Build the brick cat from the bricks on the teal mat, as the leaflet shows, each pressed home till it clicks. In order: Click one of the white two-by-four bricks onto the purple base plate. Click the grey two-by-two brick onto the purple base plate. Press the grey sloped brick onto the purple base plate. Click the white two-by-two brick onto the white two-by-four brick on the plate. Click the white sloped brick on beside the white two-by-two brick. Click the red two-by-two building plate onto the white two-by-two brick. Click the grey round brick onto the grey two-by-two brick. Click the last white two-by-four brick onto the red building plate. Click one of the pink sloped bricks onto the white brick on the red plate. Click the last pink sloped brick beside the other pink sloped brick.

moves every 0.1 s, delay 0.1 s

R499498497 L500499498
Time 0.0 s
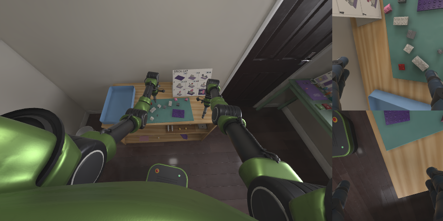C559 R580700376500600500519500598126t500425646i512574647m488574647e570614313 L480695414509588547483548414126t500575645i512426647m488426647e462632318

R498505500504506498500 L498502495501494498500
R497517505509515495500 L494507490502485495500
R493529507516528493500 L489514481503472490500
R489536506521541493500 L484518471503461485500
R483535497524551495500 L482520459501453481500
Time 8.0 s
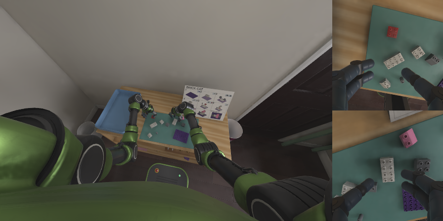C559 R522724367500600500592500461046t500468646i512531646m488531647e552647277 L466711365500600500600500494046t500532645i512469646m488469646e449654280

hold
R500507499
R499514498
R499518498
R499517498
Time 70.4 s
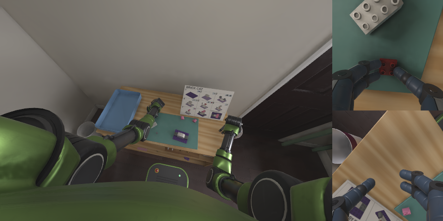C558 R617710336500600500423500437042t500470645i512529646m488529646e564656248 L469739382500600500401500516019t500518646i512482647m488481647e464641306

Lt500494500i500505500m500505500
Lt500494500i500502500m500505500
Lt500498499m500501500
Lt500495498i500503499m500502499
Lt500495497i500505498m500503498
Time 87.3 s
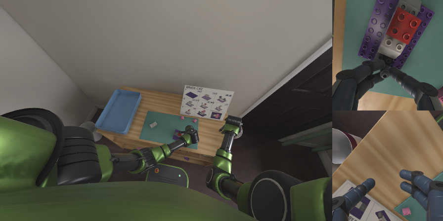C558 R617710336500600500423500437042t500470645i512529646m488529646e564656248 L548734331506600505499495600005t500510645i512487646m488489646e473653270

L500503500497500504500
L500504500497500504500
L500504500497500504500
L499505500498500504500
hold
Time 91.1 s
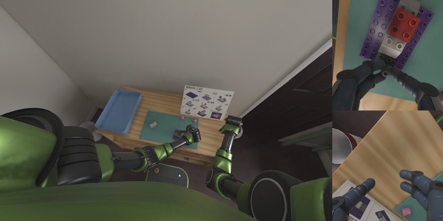C558 R617710336500600500423500437042t500470645i512529646m488529646e564656248 L548733331502600503499497600005t500511645i512487646m488491646e475652271

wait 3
L499501498t500496499i500504499m500502500
L499499498t500499500i500501500m500501500
L499498498t500501500i500499500m500499500
L499496499t500502500i500498500m500498500
L499496499t500503500i500496500m500496500
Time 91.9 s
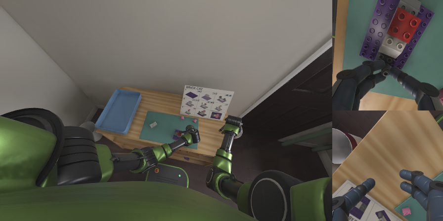C558 R617710336500600500423500437042t500470645i512529646m488529646e564656248 L548733330503600504499496600007t500512645i512486646m488490646e474652270

L499493499t500504500i500496500m500495500
L499486499t500512500i500488500m500486500
L497477500t500515500i500487500m500484500
L486470504500498500500i500490500
L471470509500495501500
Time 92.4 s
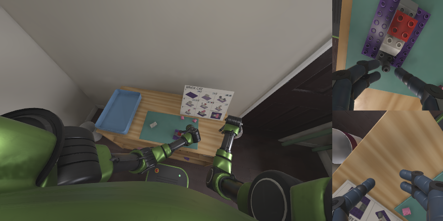C558 R617710336500600500423500437042t500470645i512529646m488529646e564656248 L548729330503600504499496600029t500523645i512476647m488478646e473653270

L451478516499490501500
L436487523499487501500t500501500
L425494527499484501500
L421498528499483501500
L420499528499483501500
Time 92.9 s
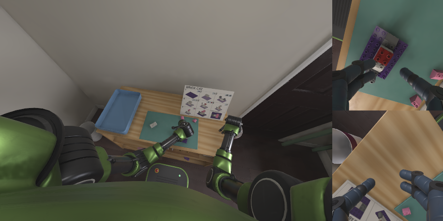C558 R617710336500600500423500437042t500470645i512529646m488529646e564656248 L530721337502600503486497599041t500530645i512471647m488471646e462655267

L420500528499483501500
L419500528499483501500
L419501528499483501500
L419501528500483501500
L421503527500484501500
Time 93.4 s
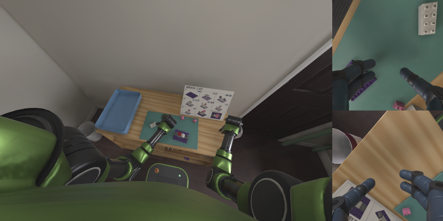C558 R617710336500600500423500437042t500470645i512529646m488529646e564656248 L495721350501600501461500592041t500530645i512471647m488471646e453657262

L431511524500486501500
L445521520500488501500
L464531513
L481535506500496501500
L493527501
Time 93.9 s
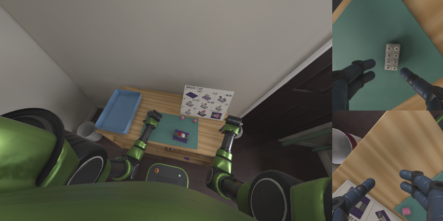C558 R618710336500600500423500437042t500470645i512529646m488529646e564656248 L473727358501600500447500585042t500530645i512471647m488471646e452657263

L498515500
hold
hold
hold
hold
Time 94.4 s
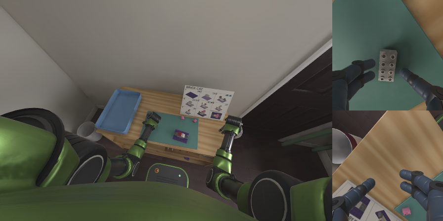C558 R617710336500600500423500437042t500470645i512529646m488529646e564656248 L471734359500600500446500584042t500530645i512471647m488471646e452656265

L501505499
L502510499
L502513499
L501512500
L500510500
L500507500t500496500i500504500m500504500
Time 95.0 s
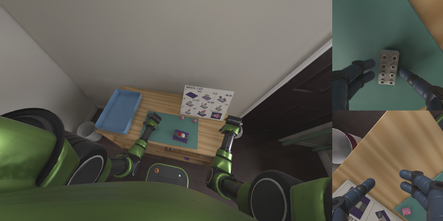C558 R617710336500600500423500437042t500470645i512529646m488529646e564656248 L471737359500600500446500584042t500530645i512471647m488471646e453656266

L500504499t500495500i500505500m500505500
Lt500495500i500505500
Lt500495500i500505500m500505500
Lt500495500i500505500m500505500
Lt500495500i500505500
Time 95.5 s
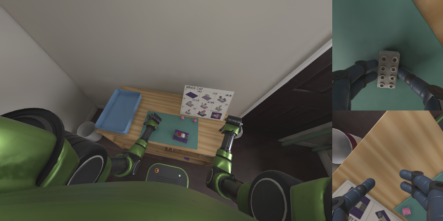C558 R618710336500600500423500437042t500470645i512529646m488529646e564656248 L471739359500600500446500584030t500524645i512477647m488477646e453656267

Lt500496499i500503499m500503499
Lt500486495i500510497m500510497
Lt500477490i500517494m500517494
Lt500475489i500520493m500519493
L499498499i500521492m500521492
L499488499
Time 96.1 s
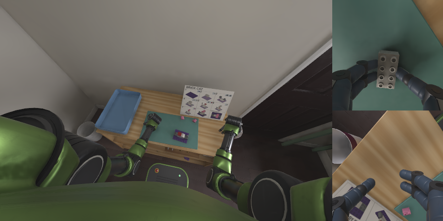C558 R617710336500600500423500437042t500470645i512529646m488529646e564656248 L471739359500600500446500584026t500521644i512478647m488478646e453656266

L500476499
L506460497500498500500
L514451493500495500500
L534456485499489500500
L554468476499483499500
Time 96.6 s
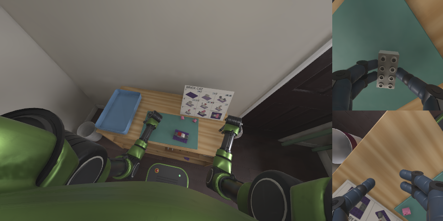C558 R618710336500600500423500437042t500470645i512529646m488529646e564656248 L474727358500600500443500582026t500521644i512478647m488478646e452656264

L568482470498478499500
L575490468498475499500
L577495467498474499500
L578497466499474499500
L576498466499475499500
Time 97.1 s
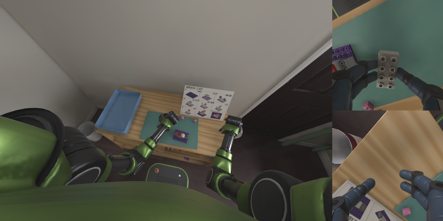C558 R617710336500600500423500437042t500470645i512529646m488529646e564656248 L501721346502600499421502561025t500521644i512478647m488478646e458656268

L572498468499476499500
L562498472498480499500
L550500477498483499500
L533505484499489499500
L519511491499493499500
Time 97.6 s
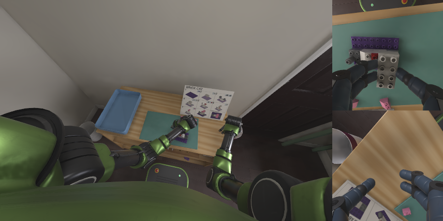C558 R617711336500600500423500437042t500470645i512529646m488529646e564656248 L528721335503600499406503535025t500521644i512478647m488478646e475651277

L508510495
hold
L500502499
hold
hold
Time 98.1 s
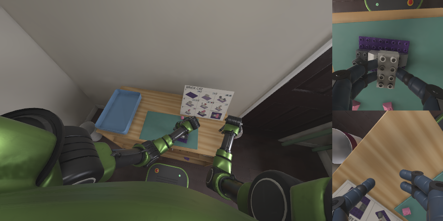C558 R617710336500600500423500437042t500470645i512529646m488529646e564656248 L530723334504600498405504532025t500521644i512478647m488478646e477650278

hold
L499502500501500500500
L498504500
L498505499
L498505499
L499505499
L499505499
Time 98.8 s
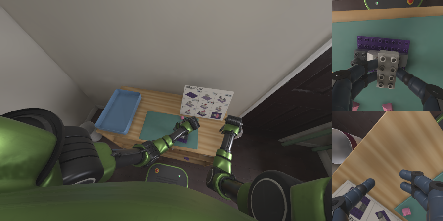C558 R617710336500600500423500437042t500470645i512529646m488529646e564656248 L530725334503600499405504532025t500521644i512478647m488478646e477650278

L499504499
L499505499
L499507499
L499509499
L499510499
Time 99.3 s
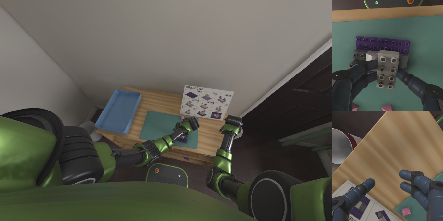C558 R617710336500600500423500437042t500470645i512529646m488529646e564656248 L530727334504600499405504532025t500521644i512478646m488478646e478650278

L499510499
L498510500499500497500
L497510500498500495500t500476490i500520493m500519494
L497509500
hold
